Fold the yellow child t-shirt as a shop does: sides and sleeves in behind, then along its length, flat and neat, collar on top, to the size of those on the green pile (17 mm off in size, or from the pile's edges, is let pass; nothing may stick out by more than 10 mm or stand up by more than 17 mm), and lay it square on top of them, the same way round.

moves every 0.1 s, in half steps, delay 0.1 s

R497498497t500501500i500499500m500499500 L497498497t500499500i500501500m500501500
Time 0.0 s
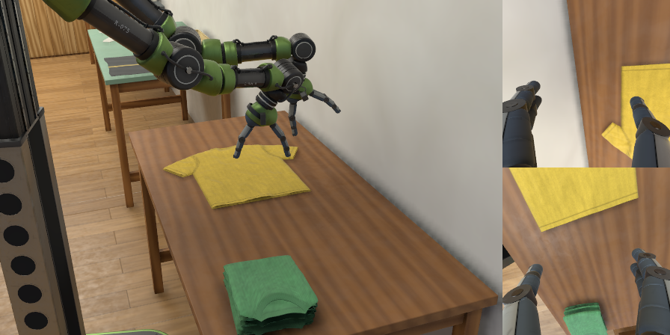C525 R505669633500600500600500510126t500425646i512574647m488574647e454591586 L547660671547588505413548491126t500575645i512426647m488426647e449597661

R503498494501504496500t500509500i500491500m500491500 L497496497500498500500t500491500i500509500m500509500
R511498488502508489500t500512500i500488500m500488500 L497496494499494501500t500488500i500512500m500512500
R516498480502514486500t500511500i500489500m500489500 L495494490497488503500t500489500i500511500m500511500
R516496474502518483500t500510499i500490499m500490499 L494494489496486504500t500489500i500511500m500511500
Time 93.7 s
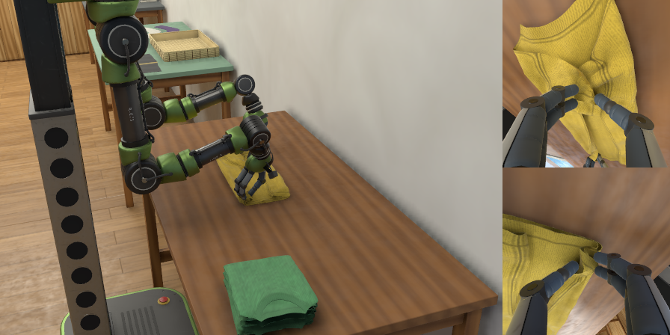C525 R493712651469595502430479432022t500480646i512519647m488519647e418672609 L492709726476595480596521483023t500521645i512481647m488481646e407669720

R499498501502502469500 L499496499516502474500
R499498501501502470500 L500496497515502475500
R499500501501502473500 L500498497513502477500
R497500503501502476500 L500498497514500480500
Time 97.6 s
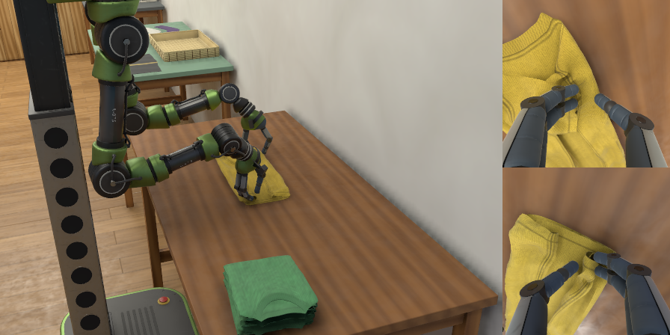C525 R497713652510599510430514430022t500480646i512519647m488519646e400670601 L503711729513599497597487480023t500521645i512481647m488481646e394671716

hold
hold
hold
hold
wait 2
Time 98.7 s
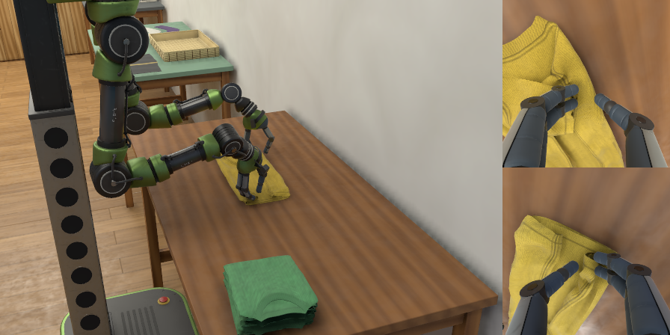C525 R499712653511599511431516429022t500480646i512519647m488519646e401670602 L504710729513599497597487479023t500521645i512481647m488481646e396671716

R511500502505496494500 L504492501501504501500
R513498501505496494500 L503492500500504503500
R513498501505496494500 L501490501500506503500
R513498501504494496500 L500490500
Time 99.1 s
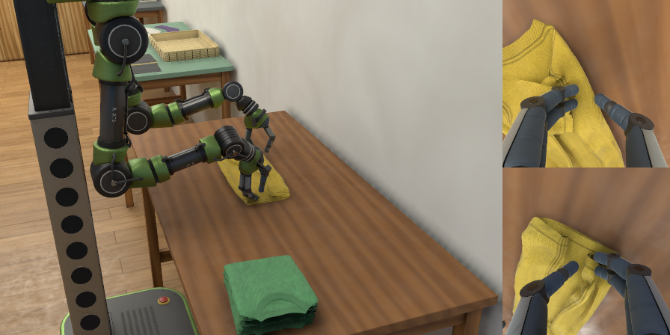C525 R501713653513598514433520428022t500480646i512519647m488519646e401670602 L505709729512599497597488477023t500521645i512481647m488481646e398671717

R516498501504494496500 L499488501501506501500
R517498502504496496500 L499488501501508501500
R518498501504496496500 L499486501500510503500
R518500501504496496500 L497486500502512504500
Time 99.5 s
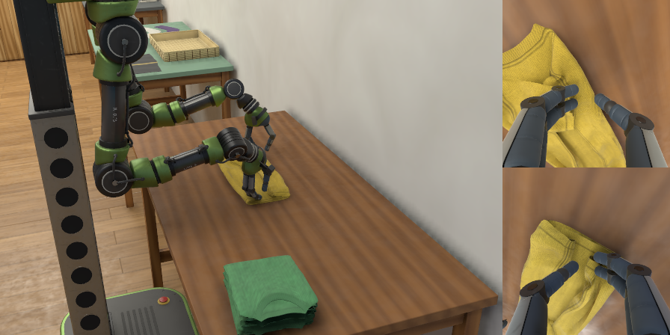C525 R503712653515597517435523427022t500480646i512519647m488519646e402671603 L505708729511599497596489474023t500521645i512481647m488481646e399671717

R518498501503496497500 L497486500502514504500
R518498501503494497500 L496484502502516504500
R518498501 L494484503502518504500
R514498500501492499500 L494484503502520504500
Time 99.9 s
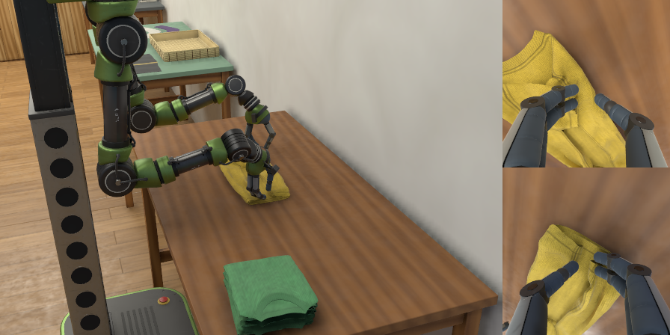C525 R507712654516597519438525426022t500480646i512519647m488519646e404671605 L505705730508600497594491466023t500521645i512481647m488481646e401670718

R511496500500492500500 L494484503502520504500
R508492500499490501500 L493482502502520504500
R507486501499488501500 L492482503502522504500
R506482500497486503500 L492482503503522506500
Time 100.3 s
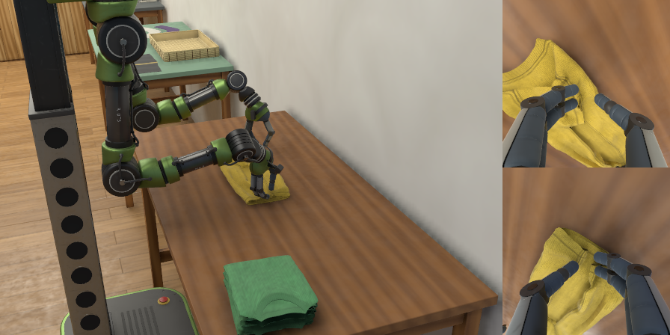C525 R509711654515597520442525422022t500480646i512519647m488519646e408672606 L504703730505600497589494454023t500521645i512481647m488481646e404670719

R506480500497486503500 L490484505503522506500
R506478500494486503500 L489484503503522506500
R503476500494486503500 L490484502502522504500
R501476501494486503500 L490486502503522503500
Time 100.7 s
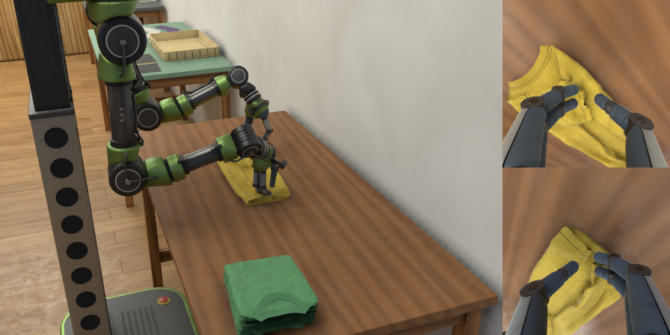C525 R510709654512597519447522418022t500480646i512519647m488519646e411672607 L502701731503600498583497445023t500521645i512481647m488481646e406669720

R501476501494486503500 L490486502503520503500
R500480500494486503500 L490488502503518503500
R500482500494488503500 L492488500502516504500
hold
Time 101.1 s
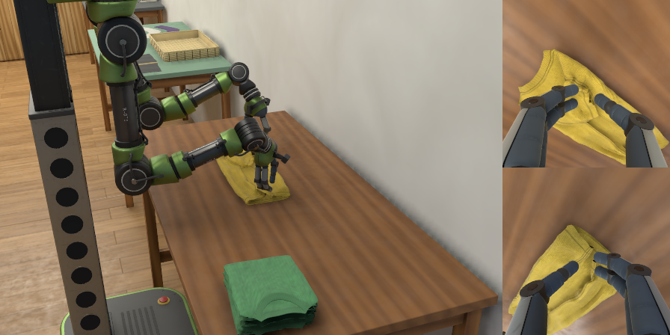C525 R510705654509598516454519413022t500480646i512519647m488519646e416672608 L501698731501600500576499435023t500521645i512481647m488481646e408669721

hold
L497498500
L497498500
hold
R499498499
R496496502499498501500 L499500499501502499500t500509500i500491500m500491500
R492496506497494500500 L497500497501506499500t500515500i500484500m500484500
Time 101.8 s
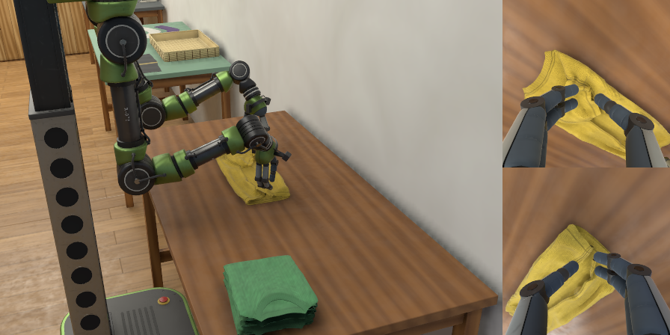C525 R510704654508598515455518412022t500480646i512519647m488519646e416672608 L501698731500600500574500433023t500521645i512481647m488481646e408668721

R485494510497490500500 L496502496500510500500t500514500
R481494515494486500500 L496502496500512500500
R476494516494484500500 L496504496500514500500
R477492519493482499500 L496506496500516500500i500499500m500499500
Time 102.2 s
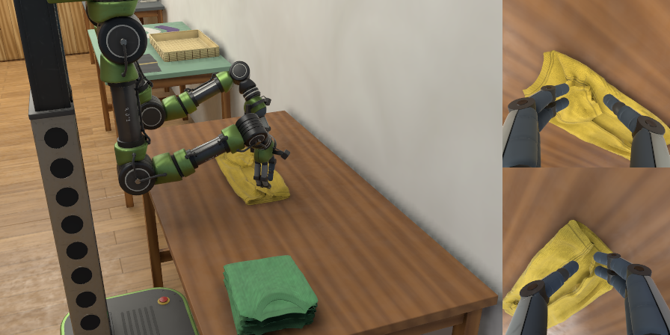C525 R509704655507599514459516410022t500480646i512519647m488519646e417672609 L500698731500600500571500430051t500535645i512466647m488466646e408668721

R474492522493480499500 L496508493500518500500
R472494523493478499500 L496508493500520500500
R470494524492476500500 L496508493500522500500
R468496525492476500500 L496510493500522500500
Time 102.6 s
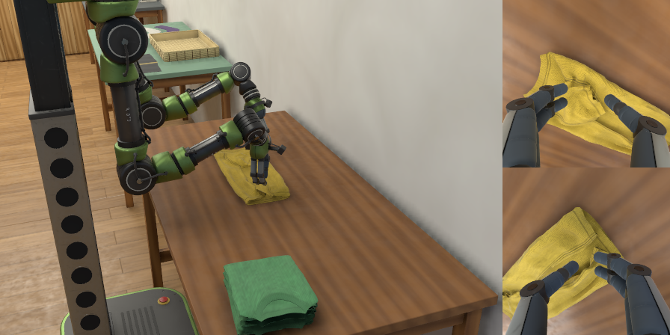C525 R504703659506599510471512405022t500480646i512519647m488519646e417672609 L500700730500600500563500423054t500536645i512465647m488465646e409668721

R467496526492476500500 L496512493500522500500
R467498529490474499500 L494512495500524500500
R466496531490474499500 L494512495500524500500
R464498532489472500500 L494514495500526500500
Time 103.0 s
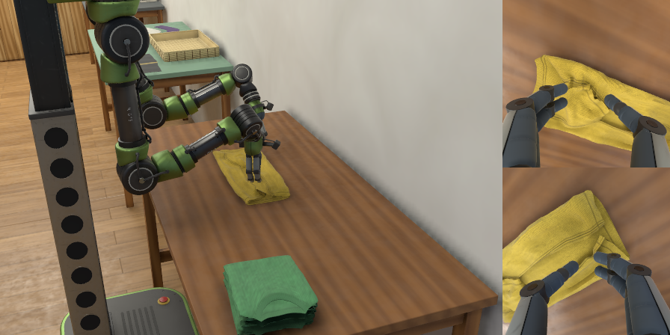C525 R500702663505600506483507402022t500480646i512519647m488519646e418672609 L499701729500600500554500416054t500536645i512465647m488465646e410668721

R464498532492474500500 L496516496500524500500
R464500529494474500500 L497516494500522500500
R464502529497476497500 L497516494500516500500
R464504529499478499500 L497516494500512500500
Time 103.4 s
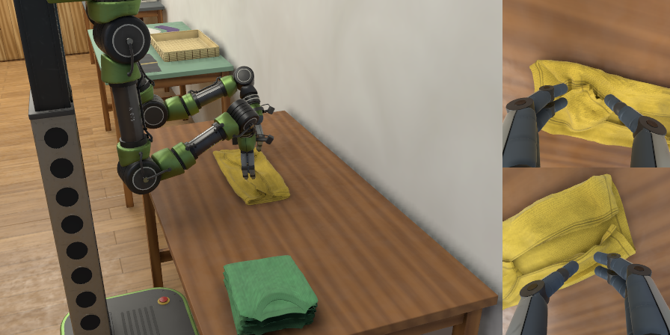C525 R494702668505600502498502400022t500480646i512519647m488519646e419672609 L499704728500600501542501409054t500536645i512465647m488465646e410668721

R466506531500478497500 L497518497500508500500
R466506531500478497500 L497520497500506500500
R467508529500480497500 L497520497500506500500
R468510528500480497500 L497520497500506500500
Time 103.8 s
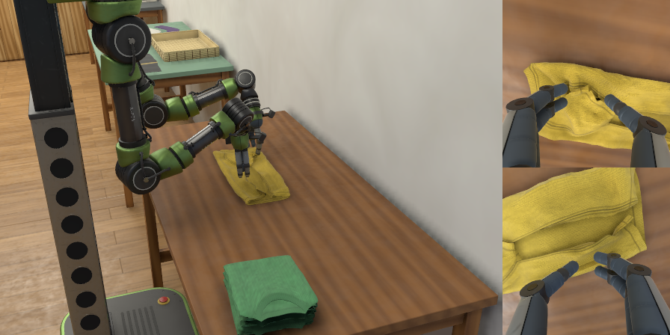C525 R489703673507600502511501401022t500480646i512519647m488519646e418672609 L499707728500600500537501407054t500536645i512465647m488465646e411668721

R471510528500482500500 L497520497
R473510526500482500500 L497518497500504500500
R474510525500484500500 L497518497499504499500
R477510522500486497500 L499516499499504499500
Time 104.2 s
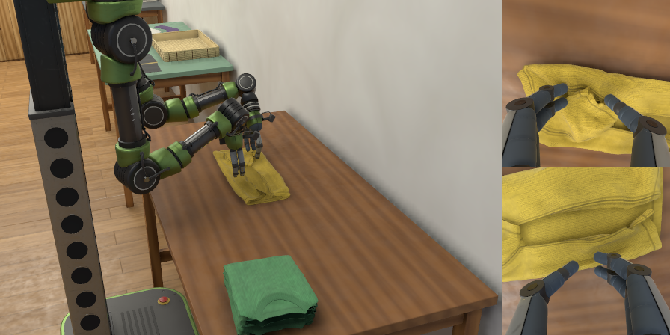C525 R484705678507600502521500402022t500480646i512519647m488519646e418672609 L498711727500600500534501406054t500536645i512465647m488465646e410668721

R478510520500486497500 L499516499500504500500
R481508518500488497500 L499514499500504500500
R483506515500490500500 L499510499
hold
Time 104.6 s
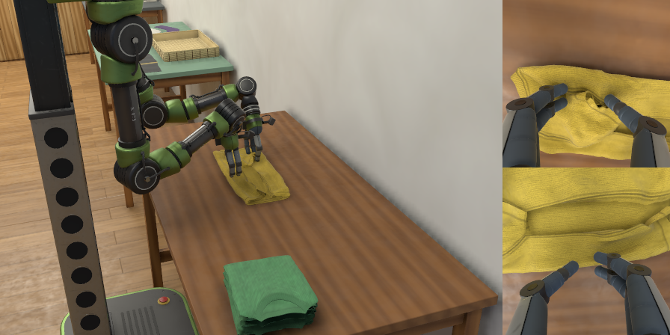C525 R480707681509600502530500404022t500480646i512519647m488519646e418672608 L499714727500600500532500405054t500536645i512465647m488465646e410668721

hold
hold
hold
L497500503t500505500i500496500m500496500
L496500504t500513500i500488500m500485500
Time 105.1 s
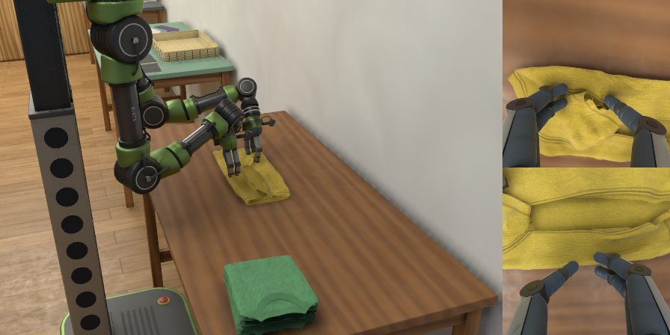C525 R480707682508600502531500405022t500480646i512519647m488519646e418672609 L498714727500600500531500405054t500536645i512465647m488465646e410668721

L496500507t500515500i500485500m500480500
L495498509i500487500m500481499
L495498509i500490500m500486499
L495498509i500493499
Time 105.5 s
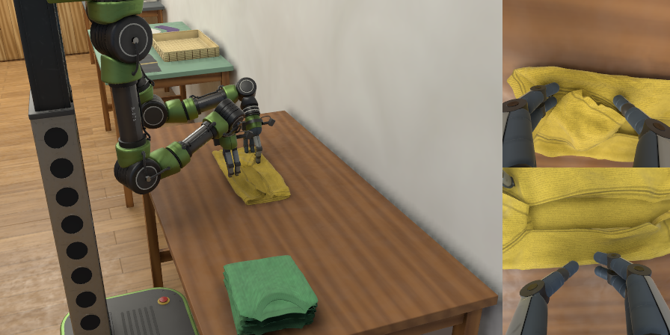C525 R480707682508600502531500405022t500480646i512519647m488519646e418672609 L498714729500600500531500405086t500550645i512450647m488445646e410668721

L496500507i500497499m500502500
L496500507t500498500i500500499m500503501
L496500507t500491500i500507500m500509501
L496498507t500483499i500512500m500513501
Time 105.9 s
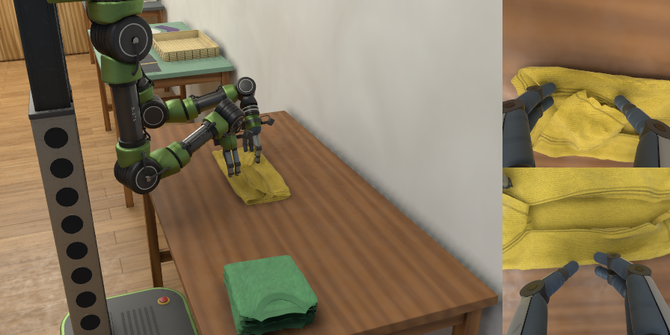C525 R480707682508600502531500405022t500480646i512519647m488519646e418672609 L498714730500600500531500405086t500550645i512449646m488445646e410668722

Li500512500
Li500509500m500509500
Lt500494500i500508500m500507499
Lm500506499
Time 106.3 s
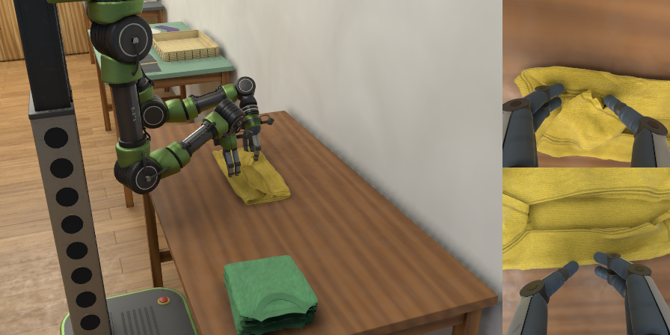C525 R480707682508600502531500405022t500480646i512519647m488519646e418672609 L497714731500600500531500405059t500535644i512461646m488457647e410668722

hold
Lt500498500i500503500m500503500
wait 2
Ri500499500m500499500 L499492499
L499482499t500501500m500501500
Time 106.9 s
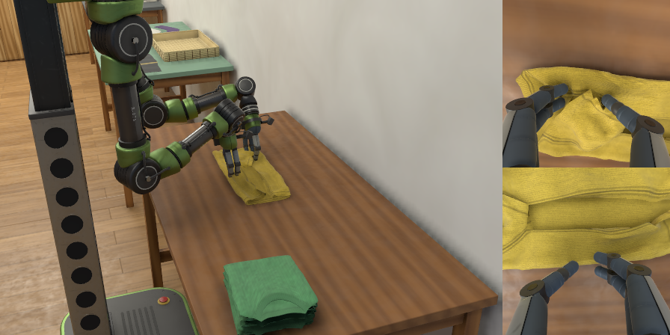C525 R480707682508600502531500405022t500480646i512519647m488519646e418672609 L497714731500600500531500405050t500531645i512466646m488462646e410668722

L497474497t500503500m500502500
L496472496t500504500i500499500m500503500
L493474493
L488478489
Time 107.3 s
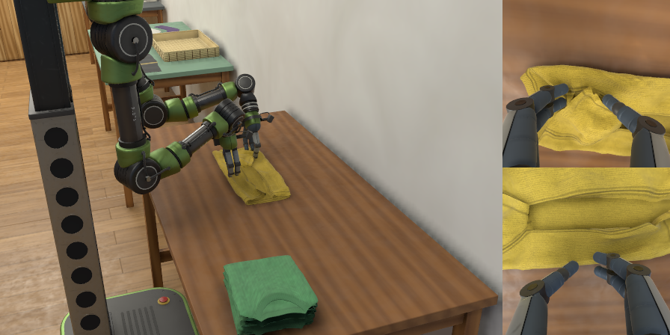C525 R480707682508600502531500405021t500480646i512518647m488518646e418672609 L497711730500600500531500405052t500534645i512466646m488464646e410668722

L480482478
L468488467
L455492452
L444494442
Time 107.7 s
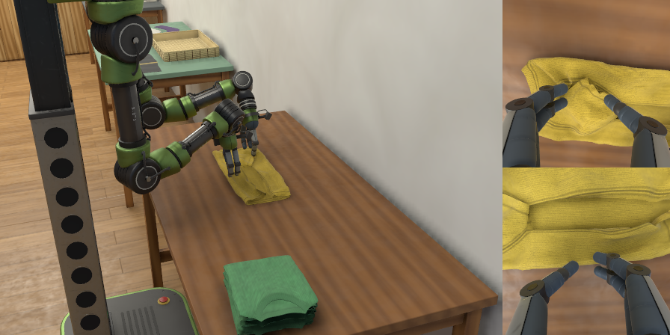C525 R480707682508600502531500405021t500480646i512518647m488518646e418672609 L495708728500600500531500405053t500535645i512465646m488465646e407669721

R499504499 L440496441
R499508499 L445500448
R499514499 L453508459
R499516499 L465516470
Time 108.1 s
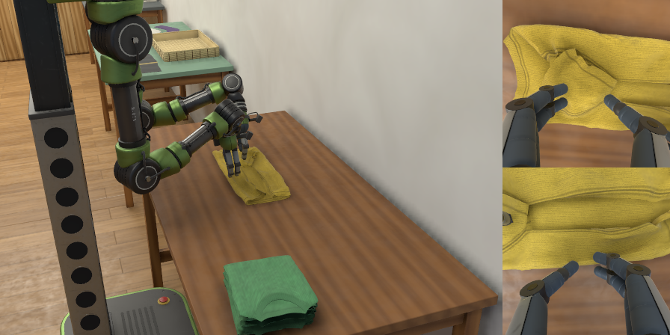C525 R480708682508600502531500405021t500480646i512518647m488518646e418672609 L485708718500600500531500405053t500535645i512465646m488465646e396671716

R499518499 L477522481
R499520499 L484524488
R497520500 L493524493
R497520500 L496522496
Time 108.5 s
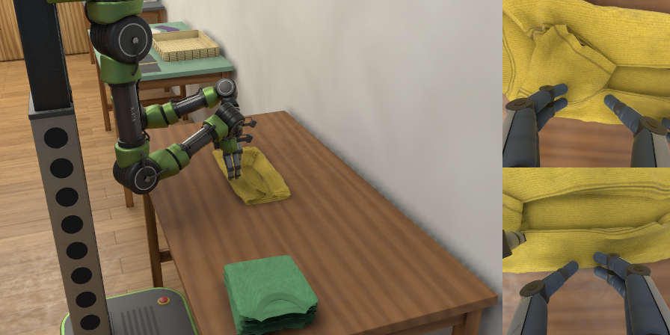C525 R480711682508600502531500405021t500480646i512518647m488518646e417672608 L481711715500600500531500405053t500535645i512465646m488465646e392672715

R497516500 L499518499
R499514499 L499514499
Lt500501501
R499506499
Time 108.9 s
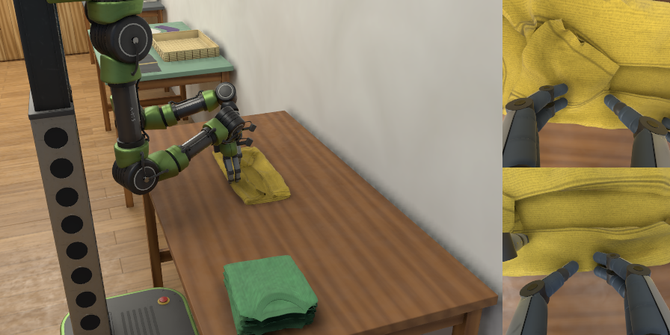C525 R479714682508600502531500405021t500480646i512518647m488518646e417672608 L481714714500600500531500405053t500535645i512465646m488465646e392672715

hold
Li500500501m500500501
hold
Rm500501501
R500500494
R502500489
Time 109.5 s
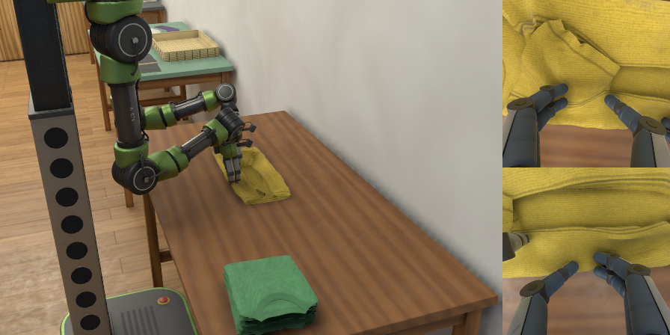C525 R479714682508600503531500405021t500480646i512518647m488518647e417672608 L481714714500600500531500405053t500536646i512466647m488466647e392672715

R505500480m500501500
R506500476
R508500469
R509500467
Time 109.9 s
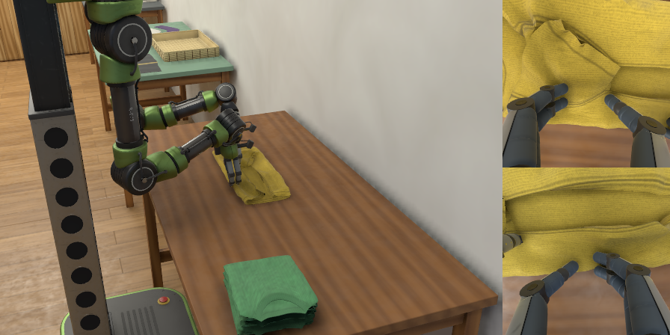C525 R481714679508600503531500405022t500480646i512518647m488518647e415672607 L481714714500600500531500405053t500536646i512466647m488466647e392672715

R510500463t500501499
R512500461t500502499 Lm500499500
R511500459t500503499
R511500456t500504499
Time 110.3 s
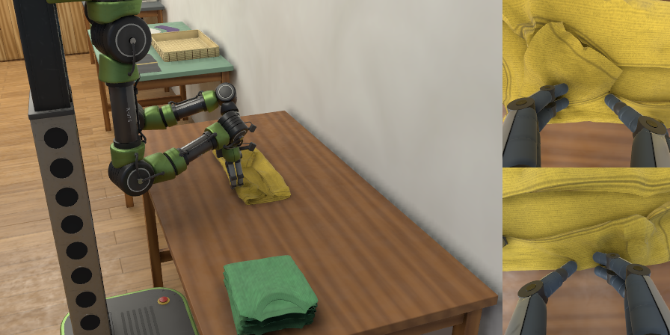C525 R482714674508600503531500405024t500478646i512518647m488519647e414672606 L481714714500600500531500405052t500536646i512466647m488467647e392672715

R513500452t500505499 L499504501t500499500i500499500
R514500450t500507499 Lm500496501
R516500451t500504499 L499502501i500497500
R517500450i500501500
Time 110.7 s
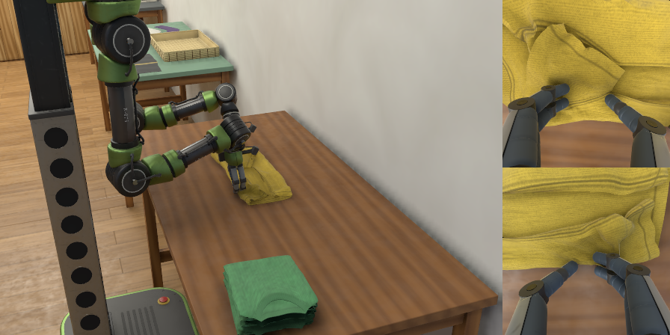C525 R485714665508600503531500405023t500478646i512518647m488519647e412672605 L481714714500600500531500405052t500536646i512468646m488467646e392672715

R517500447t500506498 Li500496500m500496500
R517500447 Lt500498499m500496500
R516498451t500508498 Li500494501
R514498456t500509498 Lt500496499i500494501
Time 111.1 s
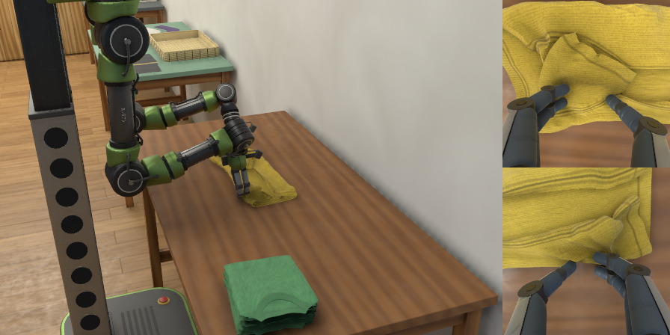C525 R487714659508600503531501405025t500476646i512518647m488519647e411672606 L481714714500600500531500405056t500539646i512468646m488465647e392672715

R513496460t500511497 Li500501500m500503499
R513494466t500504499 Lt500490499i500508499m500509499
R512490473t500497501 Lt500486497i500513498m500514498
R512486478 Lt500489498i500510499m500510499
